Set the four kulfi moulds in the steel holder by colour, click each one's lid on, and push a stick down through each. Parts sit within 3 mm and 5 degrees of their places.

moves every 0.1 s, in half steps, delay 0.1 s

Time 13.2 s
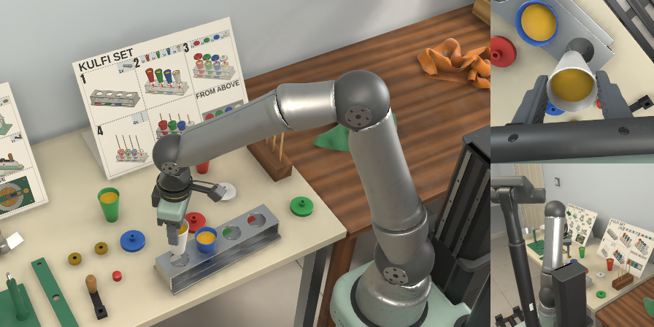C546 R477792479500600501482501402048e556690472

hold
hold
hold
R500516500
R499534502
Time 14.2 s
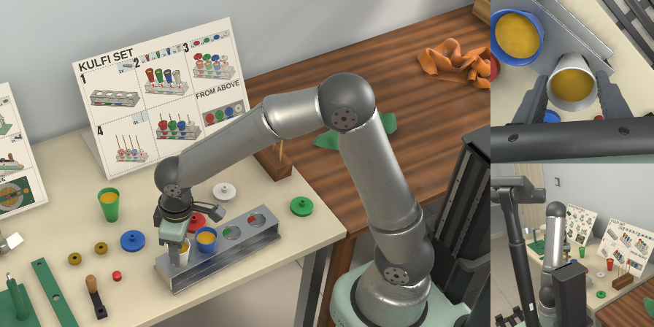C546 R477805477500600500482500402048e550693473

R500512500
R500504500
hold
hold
R500502500500500500513
hold
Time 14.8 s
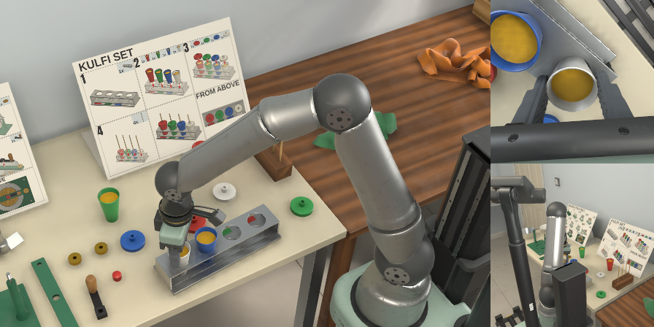C546 R477808477500600500482500402048e548694473

R500500500
hold
R500488500
R500468500
R490450509
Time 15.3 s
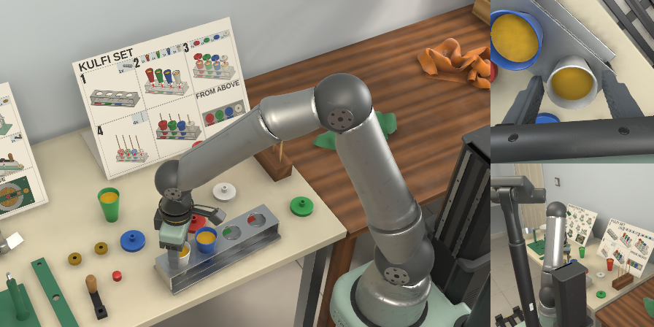C546 R477806477500600500482500402061e549693473

R472440526
R449446544
R433466559
R423488570500500500511e445536543
R420500574
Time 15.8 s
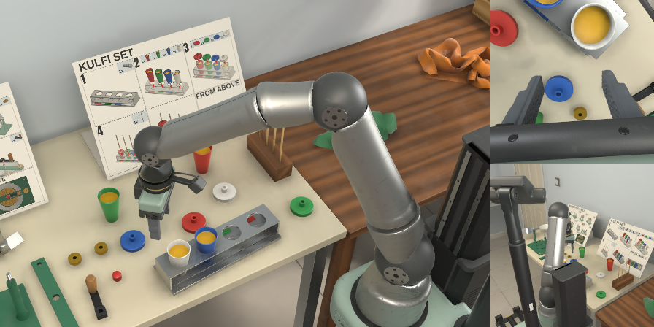C546 R465793488500600500482500402061e547695475

R418508575
R417516571
R421522570
R423526570
R434528556
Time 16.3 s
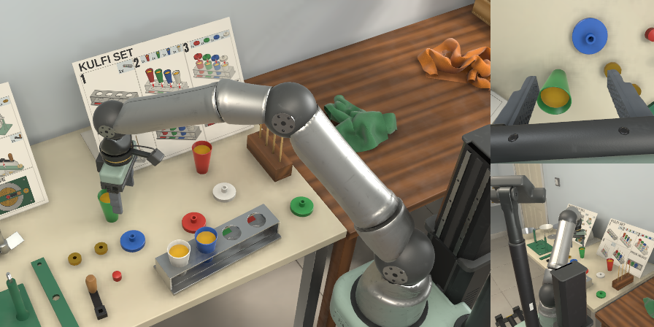C546 R443797508501600500482500402072e529711487

R454528539
R475520523501500502500
hold
R499502502
hold
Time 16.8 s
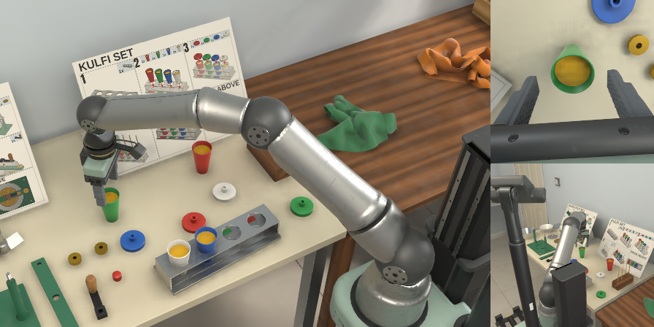C546 R434802516500600500482500402072e519724492

hold
R501522498
R501542498
R500542500
R500528500
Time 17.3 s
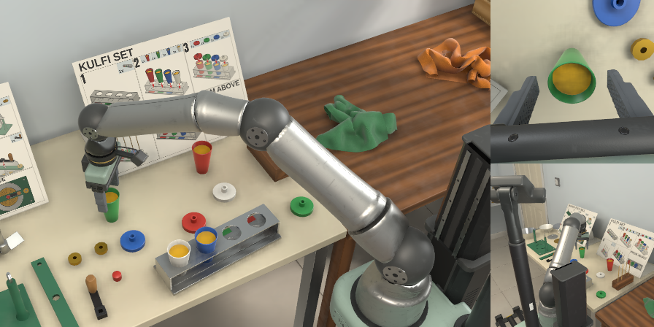C546 R434808516500600500482500402072e519725492

R500514500
hold
hold
R500500500500500500466
hold
hold
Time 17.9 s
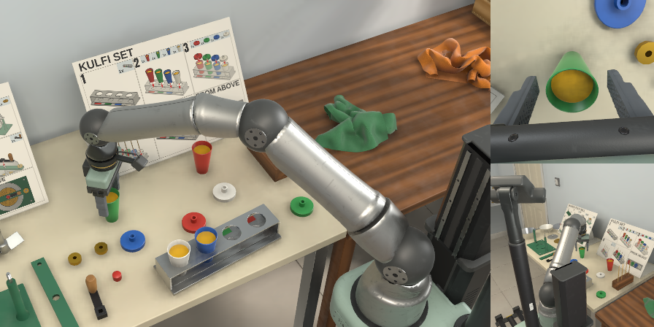C546 R434810516500600500482500402065e518726492

hold
hold
hold
R519482495
R543464489
R568450482
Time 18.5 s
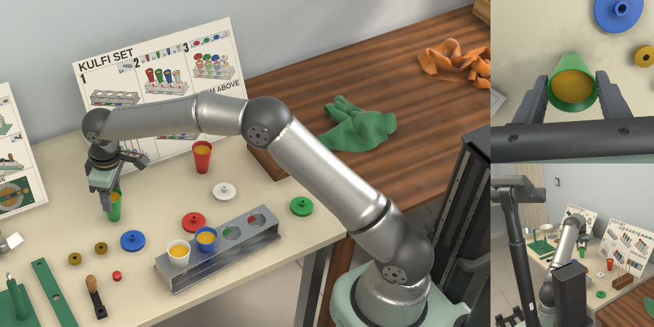C546 R437808515500600500482500402048e519724492

R583450476
R592448474
R595452475e584430480
R597456475
R599458474
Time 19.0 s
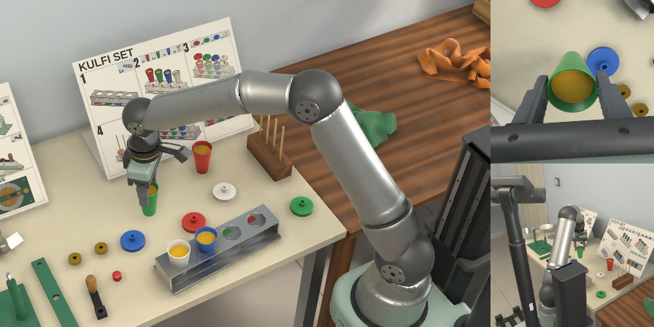C546 R461795508499600500482500402048e539703487

R600462472
R600468472
R602474471
R601480474
R599498474
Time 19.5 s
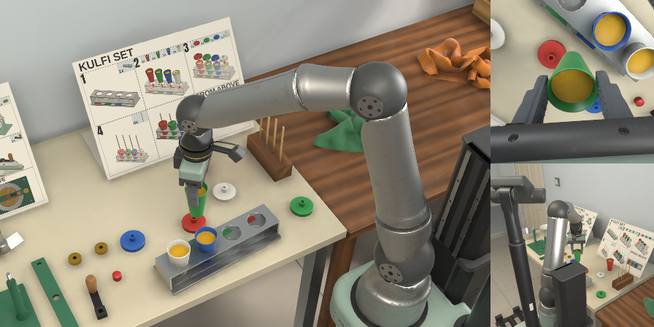C546 R488786501499600500482500402048e563688475

R591516476
R560530484
R529536492
R510524497
R502506499
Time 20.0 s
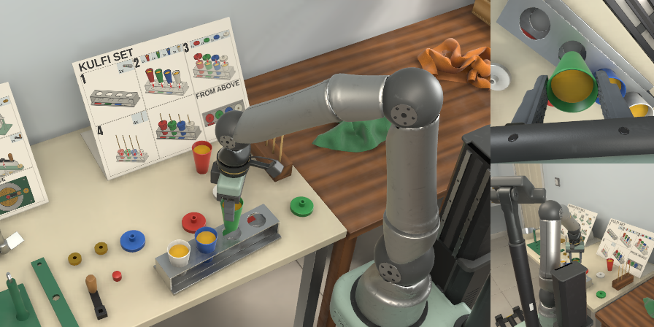C546 R505792496500600500482500402048e575684467

hold
hold
hold
R502516499
R502534499
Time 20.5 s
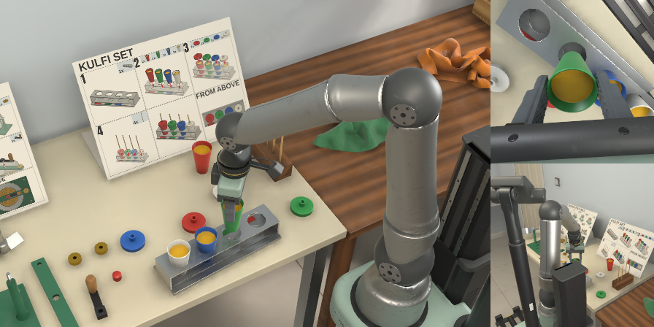C546 R505793496500600500482500402048e575684467

R500548500
R500552500
R500546500
R500534500
R500522500
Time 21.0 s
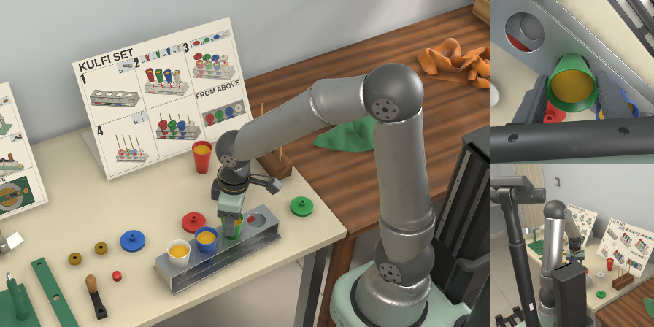C546 R505805496500600500482500402048e569686472

R500514500
hold
hold
R500500500500500500513
hold
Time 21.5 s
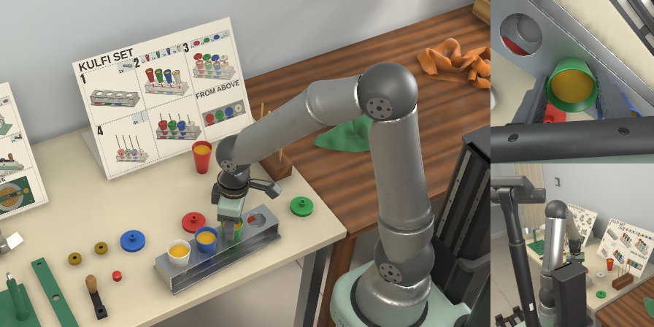C546 R505808496500600500482500402048e567687473

hold
hold
R500496500
R500480500
R499458502
R494440516
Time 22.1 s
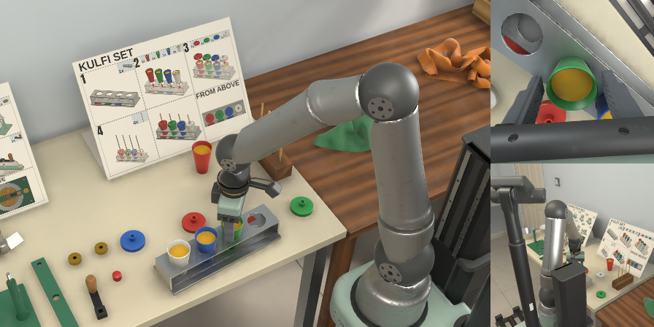C546 R505806496500600500482500402061e568687472

R489434536499500498500
R480448565
R473468586500500500511
R469486595e468516552
R467498597
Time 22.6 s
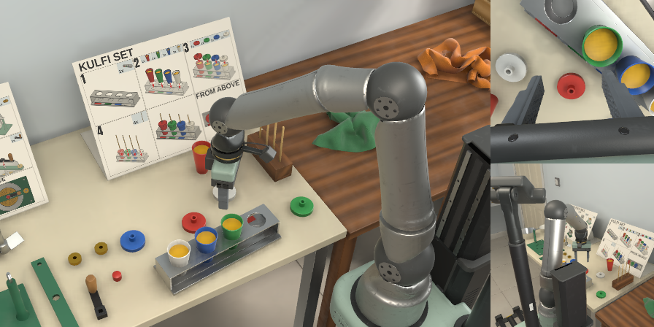C546 R501792509500600500482500402069e569686473

R468508599
R467514597
R467518597
R469522595
R470528590
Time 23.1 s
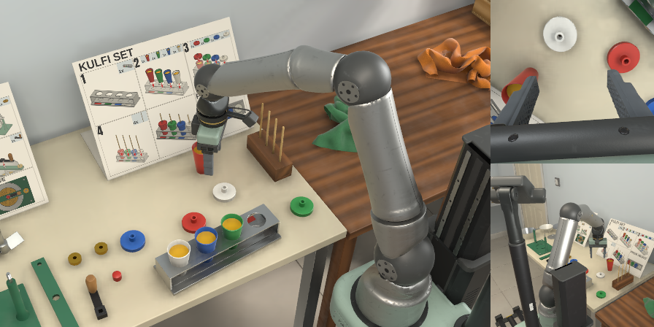C546 R492794536500600500482500402072e558694490

R472532584
R479530563
R488524540
R494514518
hold
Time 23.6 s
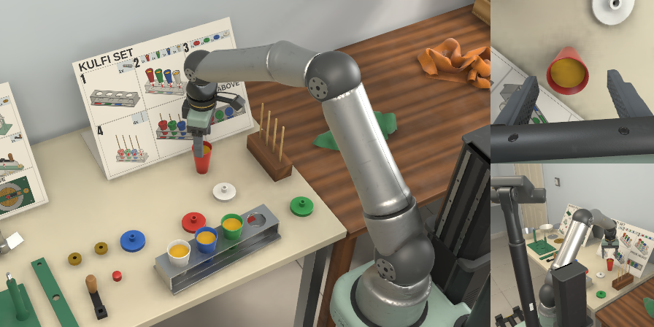C546 R486801556501600500482500402072e549705504

R500500500
hold
R500504500
R500520500
R500538500
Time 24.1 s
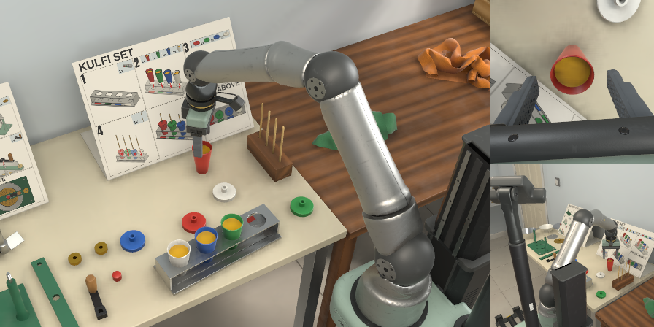C546 R486802557500600500482500402072e549705504

R500540500
R500528500e497510513
R498514501
hold
R499500498
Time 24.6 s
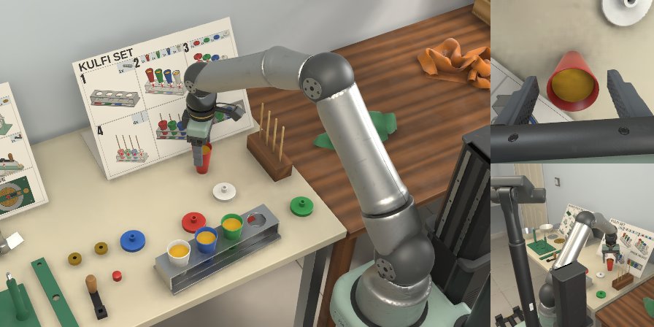C546 R486810557500600500482500402072e547708507

R500500500500500500466
R500500500
hold
hold
hold
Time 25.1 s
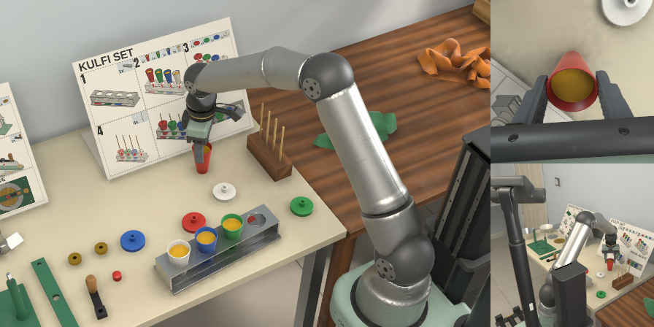C546 R486810557500600500482500402049e547708507

hold
R509482485
R521464470
R534456450
R545460433
R550462423
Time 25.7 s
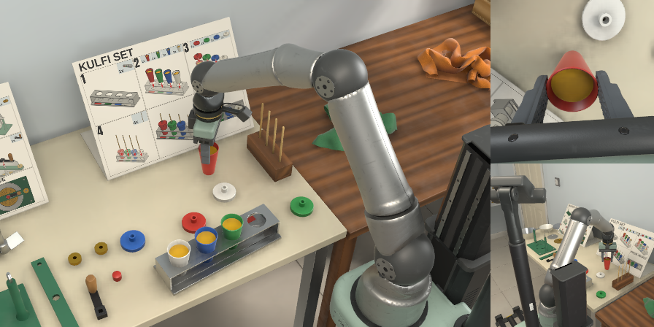C546 R491803548500600500482500402049e552702501

R552466420
R554470420
R556472419
R556476419
R555478418
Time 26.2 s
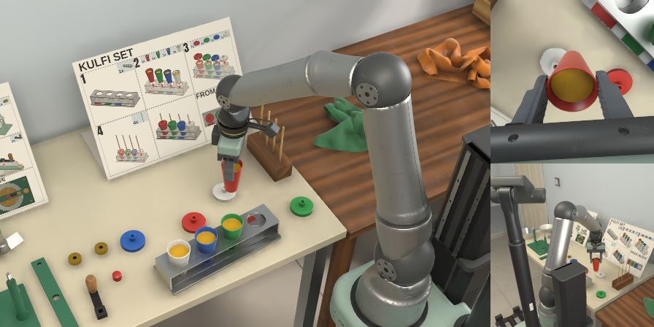C546 R506795526500600501482501402049e566689483

R554482420
R549488425
R537498443
R525504462
R512504482
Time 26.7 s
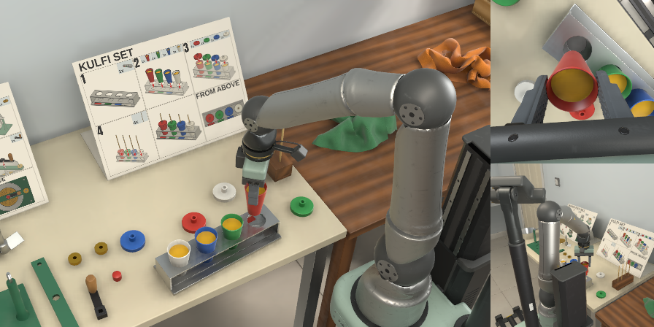C546 R518792507500600500482500402049e580684466

hold
R500500500
hold
R500502500
R500516500
R500534500
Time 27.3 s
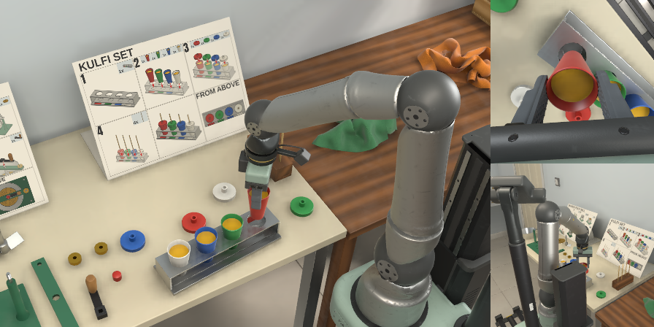C546 R519793506500600500482500402049e581683464

R500546500
R500552500
R500546500
R500534500
R500520500501500502500
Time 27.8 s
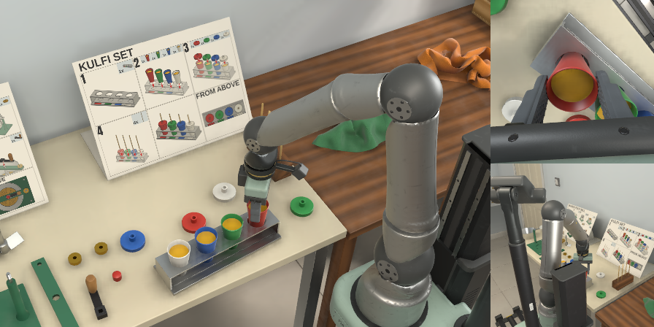C546 R519805506501600500482500402049e575685470

R500514500
hold
hold
hold
R500500500500500500512
hold
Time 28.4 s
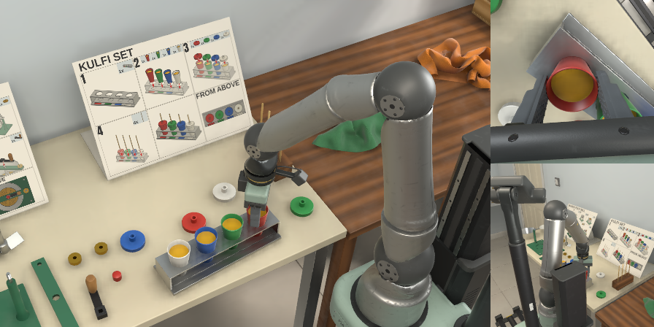C546 R519808506500600500482500402049e574685472

hold
hold
R500488500
R500468500
R508448506499504498500
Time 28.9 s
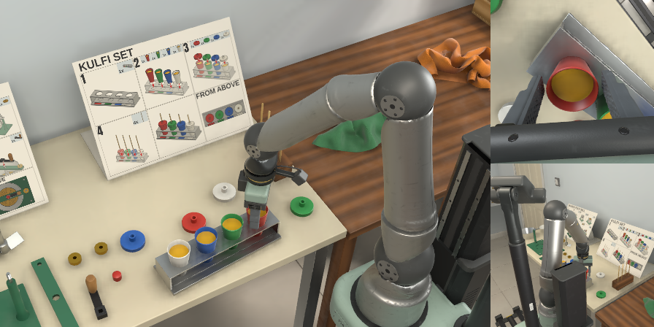C546 R519807506500600500482500402061e574685471

R521436515499510498500
R541452531500516500500
R564490547500522500500
R572526556500524500475
R572548554500526500500
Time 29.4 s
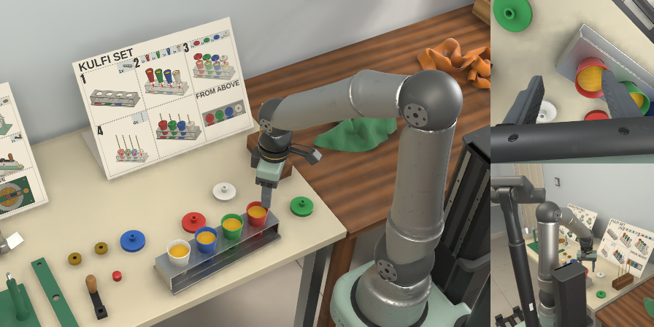C546 R528796513500600500471500404061e583683465

R567558551499526498500
R560564548499524498500
R549560537500518500500e484510550
R533546523e490508542
R518530512502502499500
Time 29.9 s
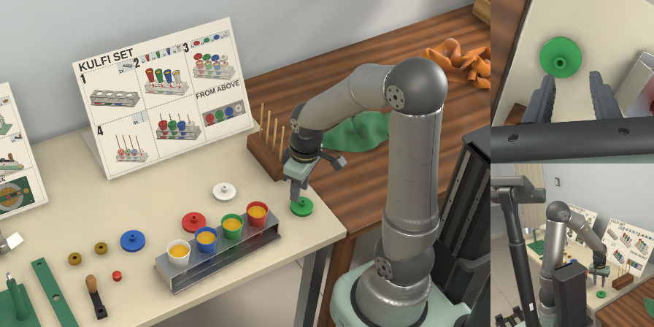C546 R545811526500600499451499413036e579685476

hold
hold
R500498500
R500500500
R500510500
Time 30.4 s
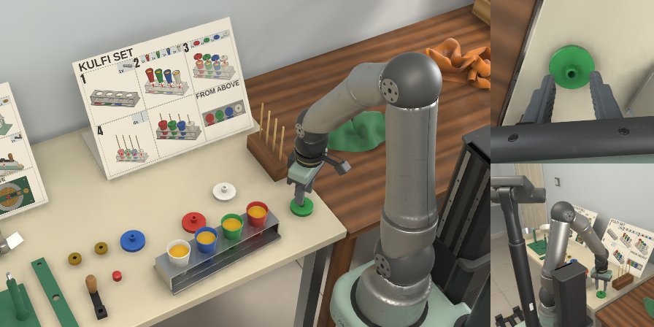C546 R547815527500600500450500413036e578686479

R501526502
R501534502
R500530500
R499518498
R500508500
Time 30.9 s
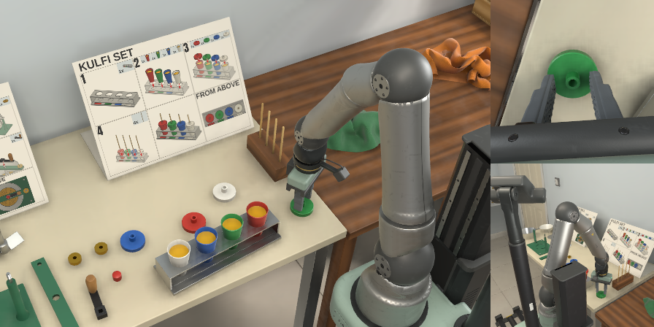C546 R547821527500600500450500413036e575688484

hold
hold
R500500500500500500464
hold
hold
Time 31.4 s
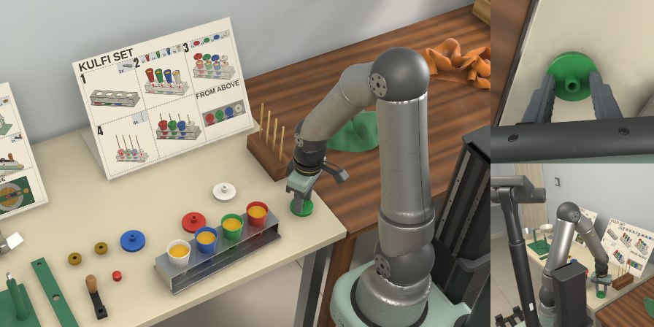C546 R547822527500600500450500413028e574688485

hold
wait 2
R497472497
R492444494501500502500
R479424483
R462416473
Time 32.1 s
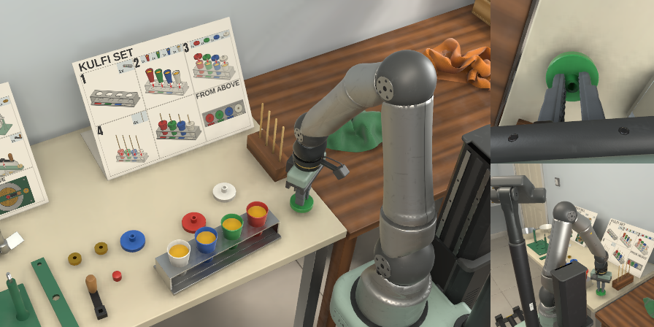C546 R547816527500600500450500413014e577686479

R447418462
R438430454
R429442450
R424448445
R421458442
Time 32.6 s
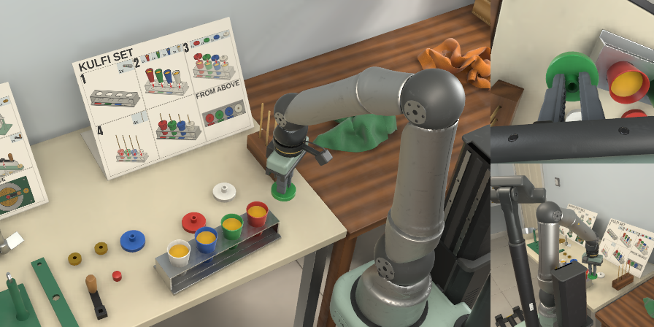C546 R532795516500600501450500413014e584683464

R420468440
R418478441
R423490443
R441506457
R464516474
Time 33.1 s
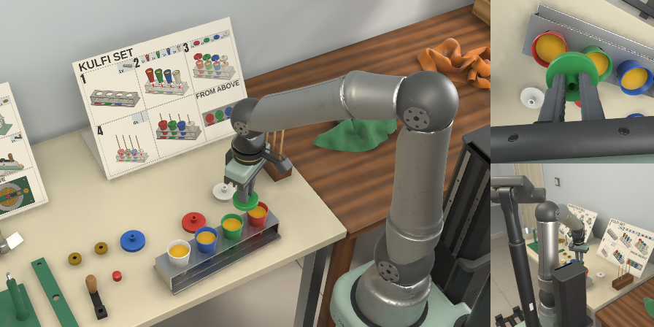C546 R510788500500600500450500413014e580683464

R484514488
hold
R500500500
hold
R500502500
R501518502
